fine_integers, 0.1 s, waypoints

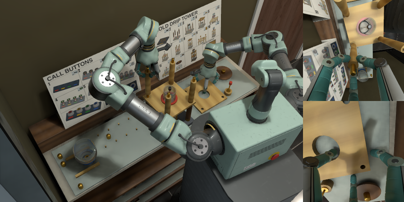R 529 -163 27, 0 0 -100, 82 -57 0, 92, tips 0 -54 147, 47 27 146, -47 27 146. L 460 208 344, 0 0 -100, -86 -52 0, 18, tips 0 16 145, 15 -9 146, -15 -9 146. Base. Camera -392 571 1345, 56 -25 -79, -41 -91 0
52932,-16255,2685,-27839,-14524,2,9210,0,-5398,14675,4683,2736,14617,-4680,2679,14647,45963,20794,34412,27343,-15415,31,1783,0,1607,14528,1463,-859,14585,-1530,-891,14578,0,0,0

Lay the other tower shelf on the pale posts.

52931,-16252,2644,-27973,-14433,30,8065,0,-4598,14675,3883,2236,14617,-3880,2279,14647,45963,20767,34086,27335,-15407,27,1962,0,-996,12882,-1918,1054,11800,1858,1024,11789,1,5,6
